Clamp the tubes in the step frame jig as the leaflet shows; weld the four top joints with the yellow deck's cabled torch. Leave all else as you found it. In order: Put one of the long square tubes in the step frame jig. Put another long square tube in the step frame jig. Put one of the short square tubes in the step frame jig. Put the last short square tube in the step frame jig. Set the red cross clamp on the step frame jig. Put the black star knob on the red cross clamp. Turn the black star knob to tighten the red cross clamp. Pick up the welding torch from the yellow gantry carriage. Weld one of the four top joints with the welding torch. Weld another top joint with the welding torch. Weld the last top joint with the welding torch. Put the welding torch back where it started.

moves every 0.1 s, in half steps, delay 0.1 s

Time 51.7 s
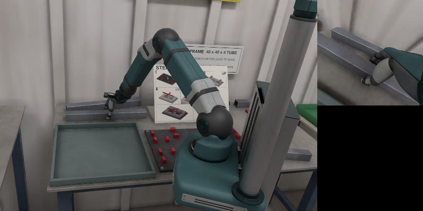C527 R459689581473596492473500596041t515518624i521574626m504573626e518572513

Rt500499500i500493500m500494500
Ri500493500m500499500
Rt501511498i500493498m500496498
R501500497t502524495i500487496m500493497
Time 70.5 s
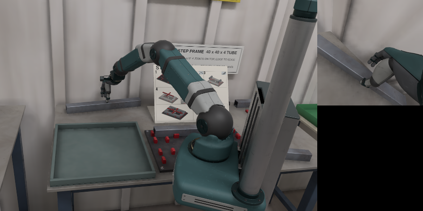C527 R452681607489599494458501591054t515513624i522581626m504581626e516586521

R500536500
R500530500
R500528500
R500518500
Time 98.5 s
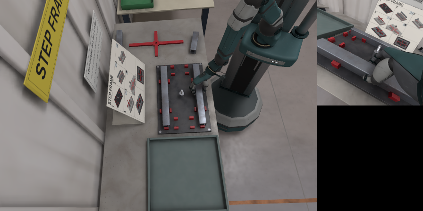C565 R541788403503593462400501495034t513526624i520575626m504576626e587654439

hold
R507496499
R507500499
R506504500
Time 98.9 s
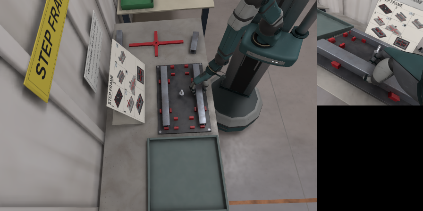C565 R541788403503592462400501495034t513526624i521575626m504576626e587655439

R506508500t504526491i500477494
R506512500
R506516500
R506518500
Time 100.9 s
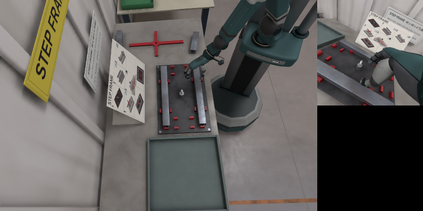C565 R529762418494596472400493497054t515513624i521581625m504582625e606642454

R427502589522502509500
R426504590522500509500
R427502592522500509500
R427502592524498508500
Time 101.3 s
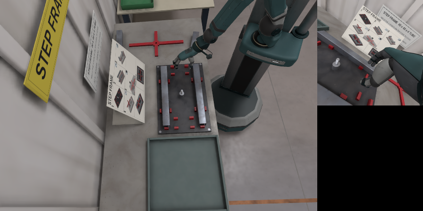C565 R512762438488599488401487495054t515513624i521581625m504581625e600644458

R427502592524498508500
R426504590522496506500
R426504590524496505500
R426504590524496505500
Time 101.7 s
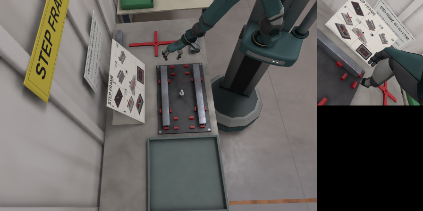C565 R497763456484599504402485490054t515513624i521581625m504581625e591648462

R427504592524494505500
R429502590525494503500
R427502589525492503500
R427504589524492502500
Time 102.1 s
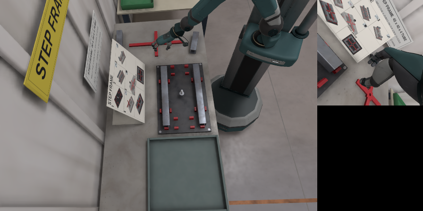C565 R481763474482596520403485482054t515513624i521581625m504581625e582653467

R427504589524492502500
R429504587525490501500
R429502587525490501500
R427504586525490501500
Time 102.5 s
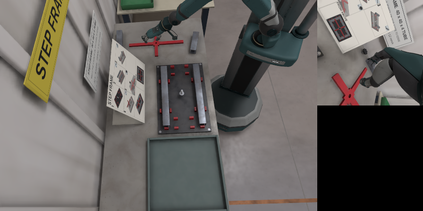C565 R468764490480592534404489474054t515513624i521581625m504581625e573662473

R427504586525488501500
R427504586524488499500
R430504583524488499500
R435504579524488499500
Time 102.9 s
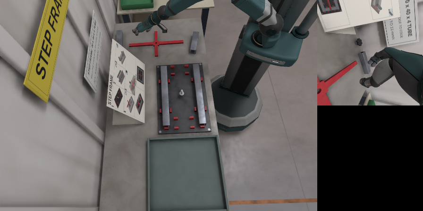C565 R451764511478584549407496464054t515513624i521581625m504581625e564674480

R446504565518490499500
R459502547514494500500
R478502524508496500500
R494500508
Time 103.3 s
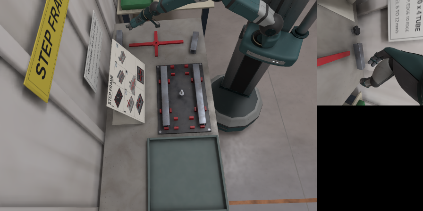C565 R444765519476580555408500460054t515513624i521581625m504581625e559683484

hold
hold
hold
hold
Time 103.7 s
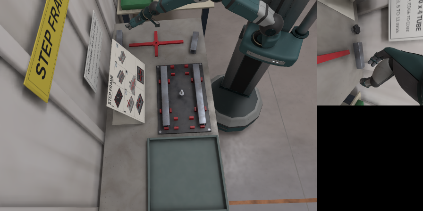C565 R444764519476580555408500460054t515513624i521581625m504581625e559683484

R497502500
R496502498
hold
hold
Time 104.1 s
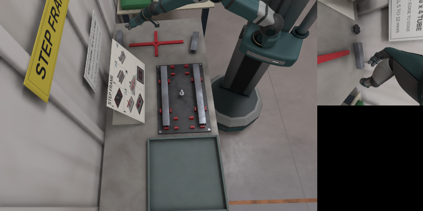C565 R443765519476580555408500460054t515513624i521581625m504581625e558684484

hold
B502500498
B510500493
B520500486
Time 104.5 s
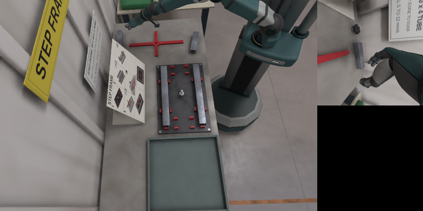C565 R443765520476580555408500461054t515513624i521581625m504581625e558684483

B531499479
R499500499 B541499471
R500500503 B550499466
B557498461
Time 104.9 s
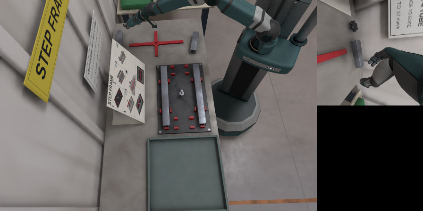C565 R439765520481580557405500468054t515513624i521581625m504581625e551684475

B563497456
B568497453
R500500500 B570497454
R500500500 B570497453
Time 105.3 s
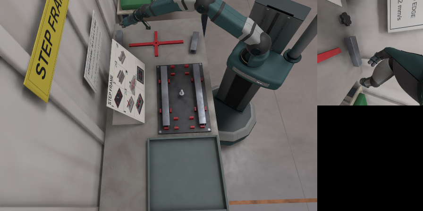C565 R433765523489580559402500481054t515513624i521581625m504581625e538684463

B569497453
B566497455
B561497458
B555498463
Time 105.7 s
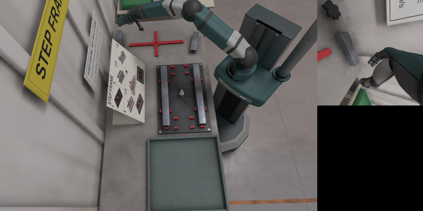C565 R427765526497580560400500494054t515513624i521581625m504581625e523684453

B547498469
B537499475
R500500500 B527499482
B516499490
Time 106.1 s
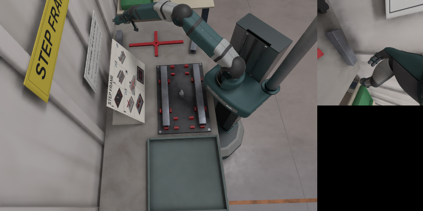C565 R423765528502580560400500502054t515513624i521581625m504581625e513684448

B507500495
R501498499
hold
hold
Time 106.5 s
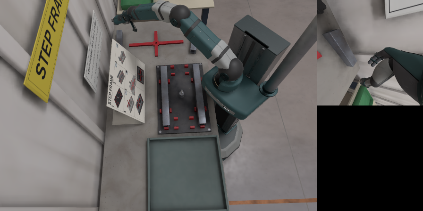C565 R422765527502580560400500502054t515513624i521581625m504581625e512684447

hold
R488500484500496500500 B500500500
R474502467503492500500
R457512450503488500500
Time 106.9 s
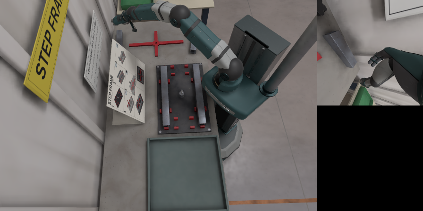C565 R420765524500579561400500500054t515513624i521581625m504581625e511684445

R450526442503488500500
R463554455503490500500
R478576474501494501500
R492584488
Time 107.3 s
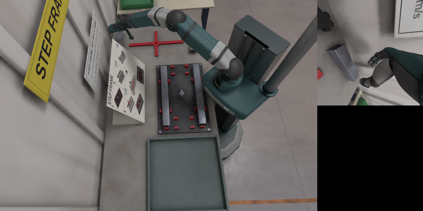C565 R412777515496579562400500493054t515513624i521581625m504581625e507689443

R496574496
R499560496
R500546497
R499538499
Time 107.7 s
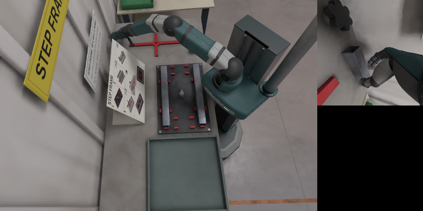C565 R412789515495579562400500493054t515513624i521581625m504581625e504697445

R500534500
R501524499
hold
hold
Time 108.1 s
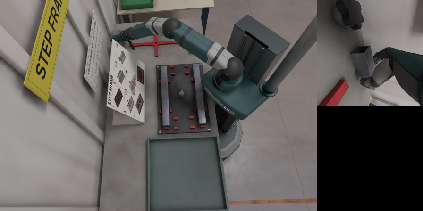C565 R412793515495579562400500493054t515513624i521581625m504581625e503701445

hold
Rt500505500i500495500m500495500
hold
Ri500495500m500495500
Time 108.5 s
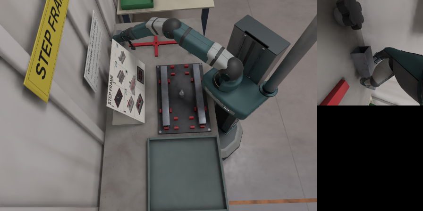C565 R412793515495579562400500493045t515517624i521577625m504577625e503701445

Rt500504500i500496500m500495500
Ri500495500m500495500
Rt500503500m500495500
R500500500t500503500i500501500m500501500
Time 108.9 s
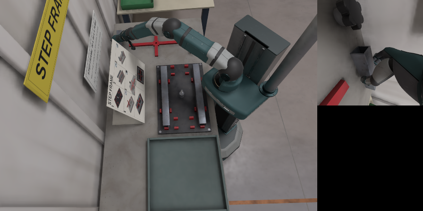C565 R412793515495579562400500493038t516520624i521573625m504573625e503701445

Rt500503500
Rt500504499i500496499m500497499
Rt501515497i500488498m500492498
Rt502525493i500481496m500489497
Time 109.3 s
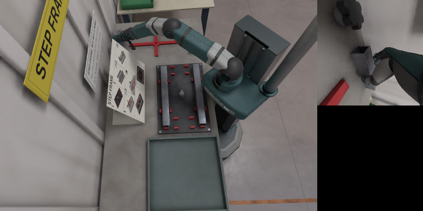C565 R412793515495579562400500493036t516522624i521572625m504573625e503701445

Rt502528491i499481495m500490497
Rt502529491i499481495m500489497
hold
hold
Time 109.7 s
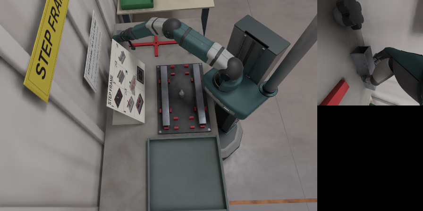C565 R412793515495579562400500493034t515523624i521571625m504572625e503701445

hold
hold
hold
R500498500
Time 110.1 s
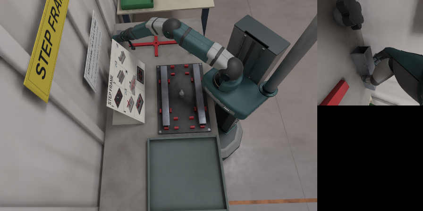C565 R412793515495579562400500493034t515523624i521571625m504572625e503701445

R500494500
R500490500
R500484500
R500470500
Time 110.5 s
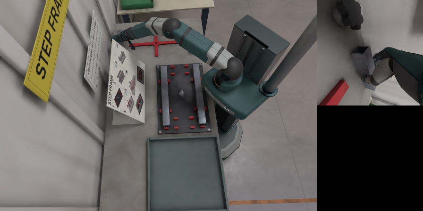C565 R412792515496579562400500493034t517522624i521571625m504571625e503700445

R500456500
R501446499
R503432497
R501422499
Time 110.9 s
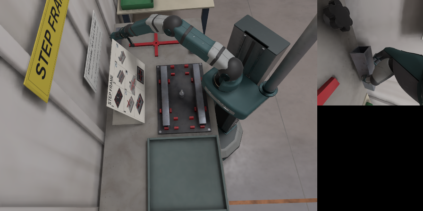C565 R412780515495579562400500493034t517522624i521571625m504571625e505693444

R503422500
R510428504
R517430512500502500500
R533444521500506500500
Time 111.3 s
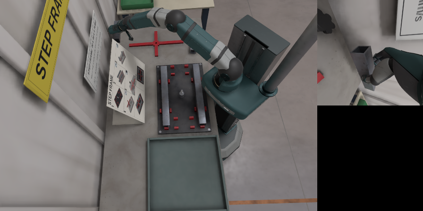C565 R414767516496578562400500494034t517522624i521571625m504571625e508685442

R553466532500508500500
R560486537500510500500
R553496532500508500500
R535500522500506500500t500529491
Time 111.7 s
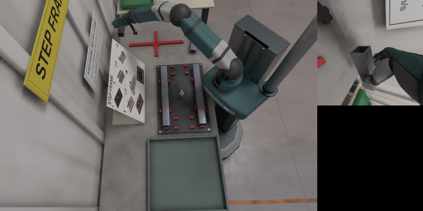C565 R424764523499579562400500499034t517522624i521571625m504571625e514679444

R517498509
hold
hold
hold
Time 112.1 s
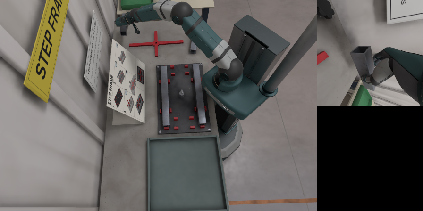C565 R426765524500579562400500501034t517522624i521571625m504571625e514679445

hold
hold
hold
R504494499t499529491
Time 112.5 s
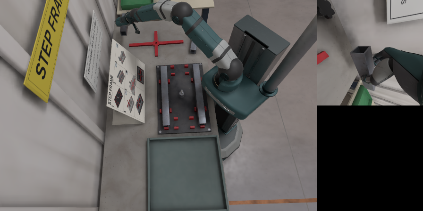C565 R426765524500579562400500501034t517522624i521571625m504571625e514679445

hold
hold
hold
hold
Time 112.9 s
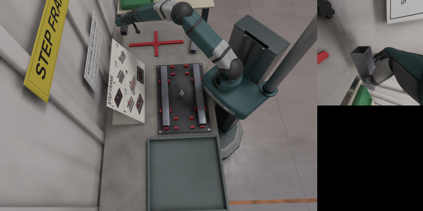C565 R426765524500579562400500501034t516522624i521571625m504571625e514678445

B496500503
B489500509
B481500516
B473499521
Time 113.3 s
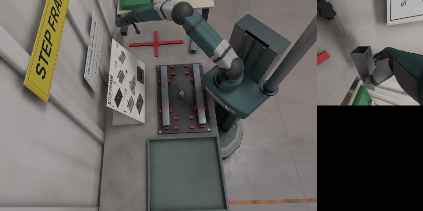C565 R427765522499579562400500498034t516522624i521571625m504571625e517678446

R500496497 B465499527
B457499532
R503494500 B451498537
R503494500 B445498543
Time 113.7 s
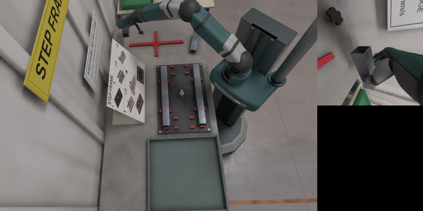C565 R429765519493579561401500489034t516522624i521571625m504571625e526678451

B440497547
B436497550
B432497553
R501494499 B429496555
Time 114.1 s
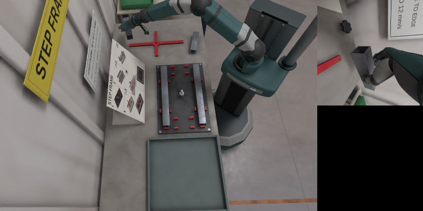C565 R434765513484579560403500475034t516522624i521571625m504571625e540678460

B427496558
B426496557
B425496556
B426496557
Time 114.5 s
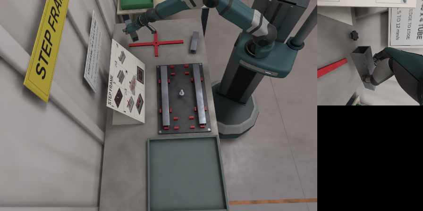C565 R440764508474579556409500459034t516522624i521571625m504571625e554678473

B428496556
B432496553
B435497550
B439497546
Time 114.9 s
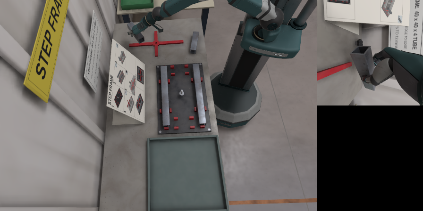C565 R447764504466579551417500445034t516522624i521571625m504571625e565678488

B444497543
B450498539
B457498532
R501496501 B464498528
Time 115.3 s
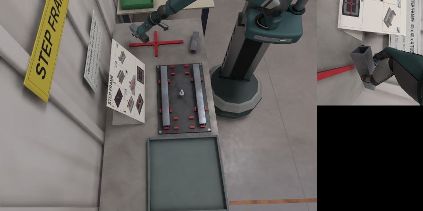C565 R453764503460579547424500436034t516522624i521571625m504571625e572678500

B471499523
B479499514
R500496503 B487499509
R500496500
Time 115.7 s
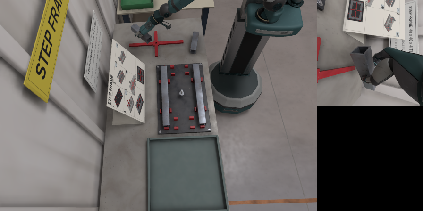C565 R455765503458579545427500432034t516522624i521571625m504571625e574678505

hold
hold
Rt499528491
hold
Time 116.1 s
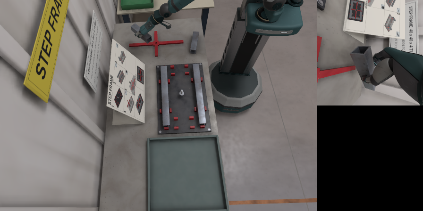C565 R455765502458579545427500432034t515522624i521571625m504572625e574678506

hold
hold
hold
hold
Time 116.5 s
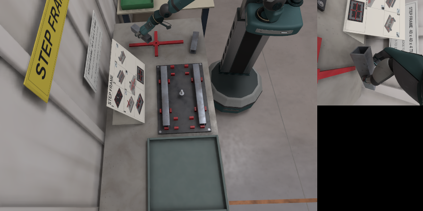C565 R455765502458579545427500432034t515522624i521571625m504572625e574678505

R512496478500496500500 B500500500
R522496454500492500500
R533494427500488500500
R539492408500486500500
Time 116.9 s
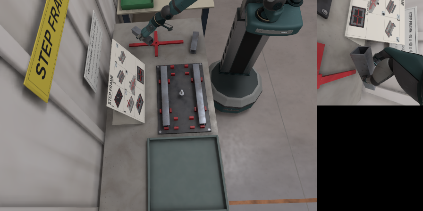C565 R459765493456579543430500428034t515522624i521571625m504572625e576676502

R545496396500484500500
R546496392500482500500
R546496392500482500500
R546494392500482500500
